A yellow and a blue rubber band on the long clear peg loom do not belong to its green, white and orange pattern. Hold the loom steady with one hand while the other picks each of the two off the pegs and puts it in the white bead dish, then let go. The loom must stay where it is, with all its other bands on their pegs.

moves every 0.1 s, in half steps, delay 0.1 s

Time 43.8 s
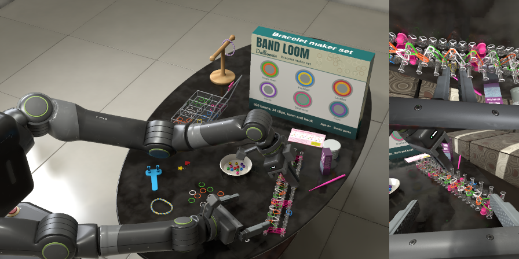C539 R528770501579526556558499418110e412748463 L560774528551585486526500597012e467753556

hold
hold
L497496499
hold
L498494501
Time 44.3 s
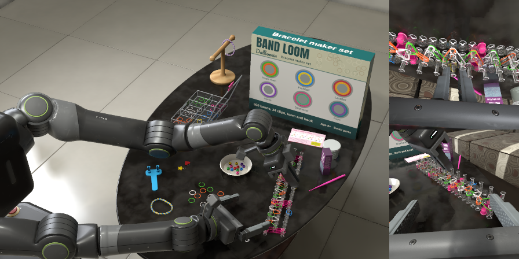C539 R528770501579526556558499418110e412748463 L560774528551585486526500597012e467753556

hold
L499494498
L499494498
hold
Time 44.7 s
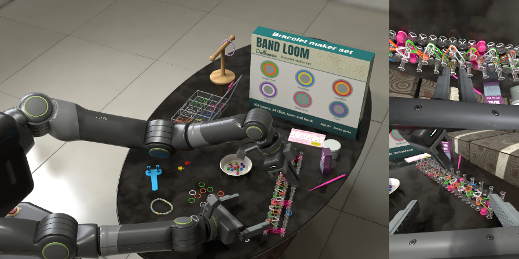C539 R528770501579526556558499418110e412748463 L560774528551585486526500597012e467753556

hold
L497498499506502501500
L496496498511502502500
L496498498513498499500
L497498499514494496500
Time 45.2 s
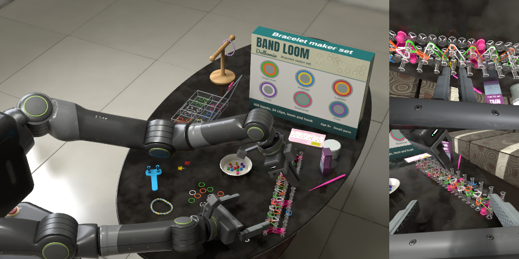C539 R528770501579526556558499418110e412748463 L560773528550586489527496596012e467751554

L499500498512492497500
L499498498509494496500
L497502499
hold
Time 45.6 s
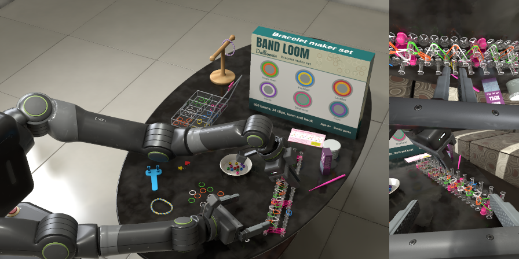C539 R528770501579526556558499418110e412748463 L560774528553585500522487597012e467753550

L498500501
L498498501
L499498503
hold
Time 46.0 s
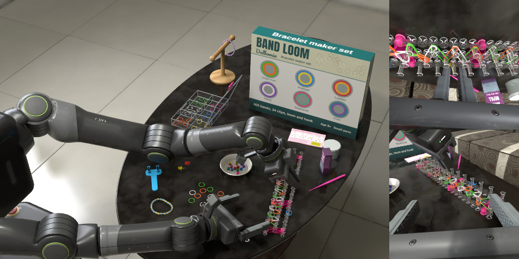C539 R528770501579526556558499418110e412748463 L560774528553585500522487597012e467753550

hold
hold
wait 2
L500496500
hold
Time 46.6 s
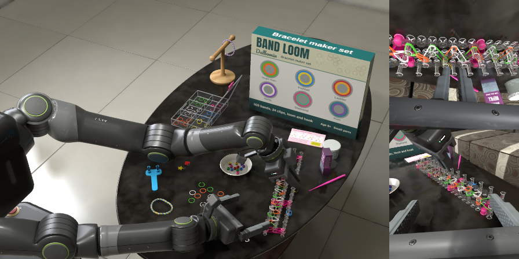C539 R528770501579526556558499418110e412748463 L561774528553585500522487597012e467753551

L501496497
L501498497
L501498497
hold
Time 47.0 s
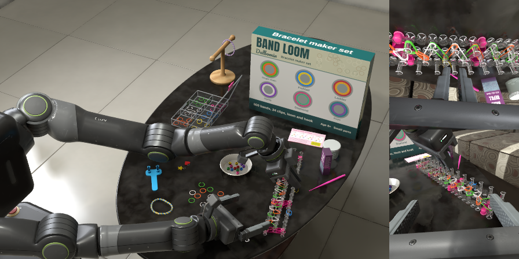C539 R528770501579526556558499418110e412748463 L561774528553585500522487597012e467752550

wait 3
L498496501
hold
L497494499
L497492499
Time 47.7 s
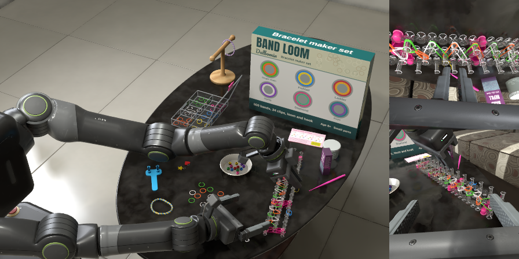C539 R528770501579526556558499418110e412748463 L562774528553585500522487597012e467751550

L497492499
L500492500498500501500
L502490499495502508500
L502490496491506513500
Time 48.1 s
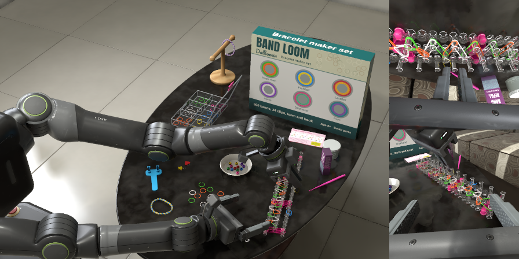C539 R528770501579526556558499418110e412748463 L562773528552585499522487597012e467750549

L503492493489508512500
L499496491488508510506
L495496492491506508500
L493498493495504503500
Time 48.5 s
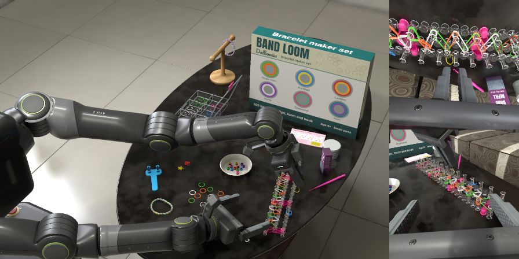C539 R528770501579526556558499418110e412748463 L563772526543590489528498596012e469737547

L493498493
L493500497
hold
hold
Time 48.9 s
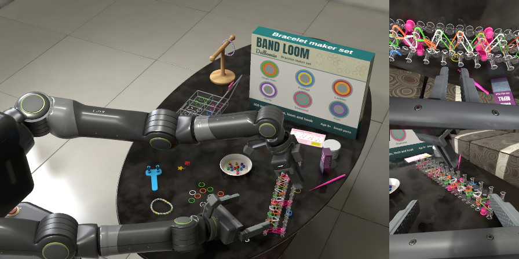C539 R528770501579526556558499418110e412748463 L562772525542590487530500596018e469738548

L496498500500500500500
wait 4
L496496500
hold
hold
hold
L498502501
L499508503499500498500
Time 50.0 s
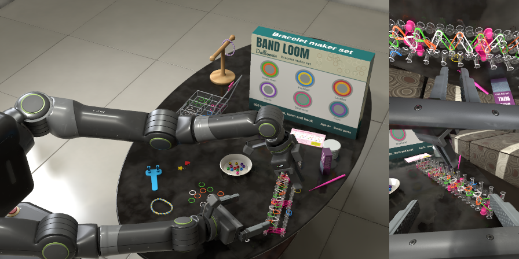C539 R528770501579526556558499418110e412748463 L562772525542590487529500596018e469738548

L501512502
L503516501
L502512496
L501510497
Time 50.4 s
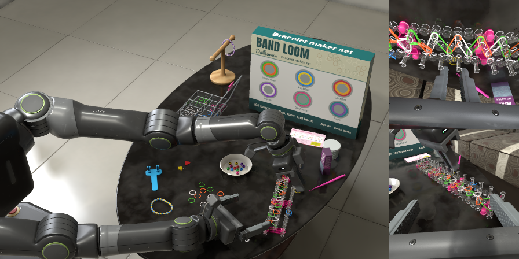C539 R528770501579526556558499418110e412748463 L564775525542590487529500596018e469736547

L497508499
L497504499
L497502499
L494500499
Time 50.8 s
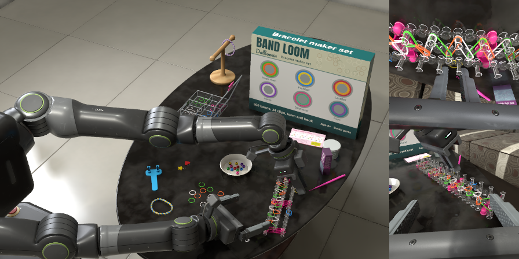C539 R528770501579526556558499418110e412748463 L565777525543589487530500596018e469734545

hold
hold
hold
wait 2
L491498501
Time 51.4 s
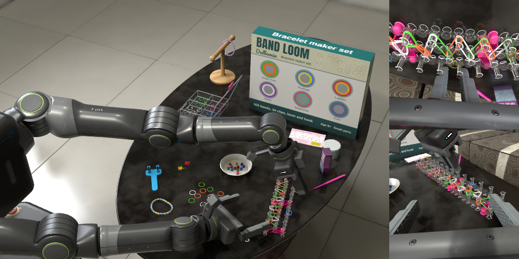C539 R528770501579526556558499418110e412748463 L565777525543590487530500596018e469734545

hold
hold
hold
L493498500
hold
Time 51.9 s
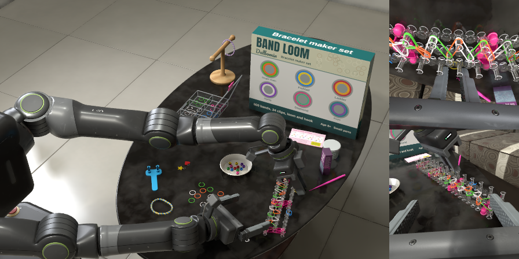C539 R528770501579526556558499418110e412748463 L564777525542590487529500596018e469736546

hold
hold
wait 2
L493498500
hold
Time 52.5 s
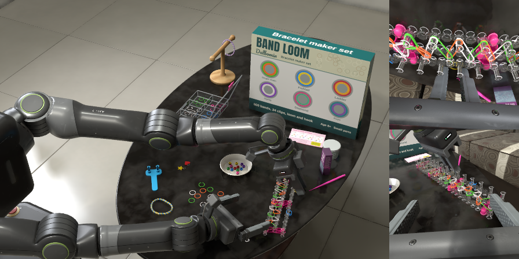C539 R528770501579526556558499418110e412748463 L564777525543590487530500596018e469737546

hold
hold
hold
L494498502500500500497
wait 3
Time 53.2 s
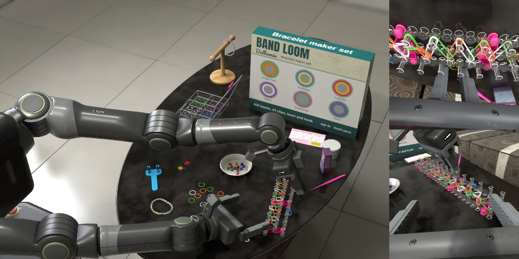C539 R528770501579526556558499418110e412748463 L564777525542590487530500596018e469738547

L494498499500500500497
hold
hold
hold
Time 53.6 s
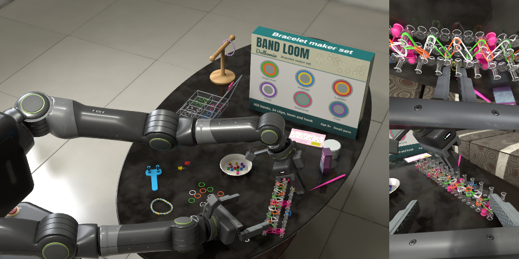C539 R528770501579526556558499418110e412748463 L564777525542590487529500596012e469738547

L496498500499500498497
hold
hold
hold
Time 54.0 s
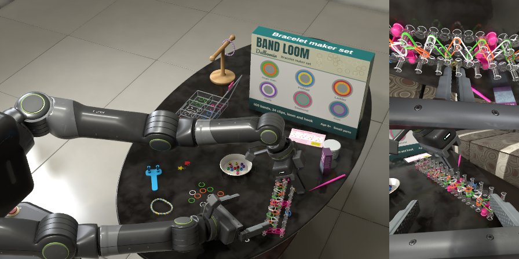C539 R528770501579526556558499418110e412748463 L564777525543589486530501596008e469739547

hold
hold
hold
hold
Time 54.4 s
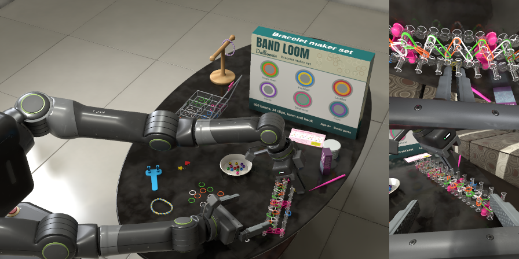C539 R528770501579526556558499418110e412748463 L564777525543589486530501596008e469739547

hold
hold
hold
hold
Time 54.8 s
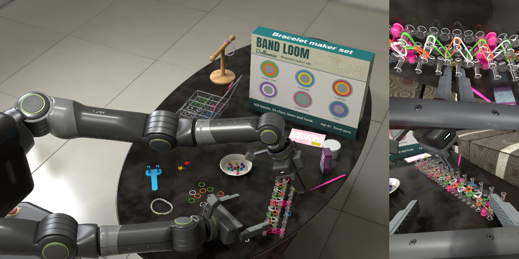C539 R528770501579526556558499418110e412748463 L564777525543589486530501596008e469739547

hold
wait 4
L496496500
L497494499
L497490499
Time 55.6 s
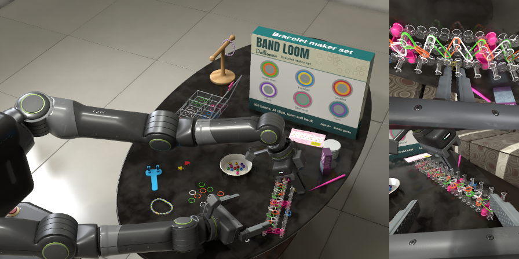C539 R528770501579526556558499418110e412748463 L564777525543589486529501596008e469738547

L494488499
L493490500
L494488502
L494488502
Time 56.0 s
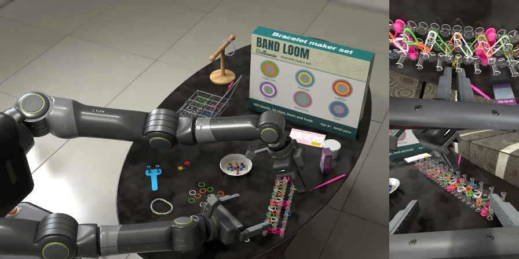C539 R528770501579526556558499418110e412748463 L564776525543589486529501596008e469737547

hold
hold
hold
L496492500502498499500
L497486499
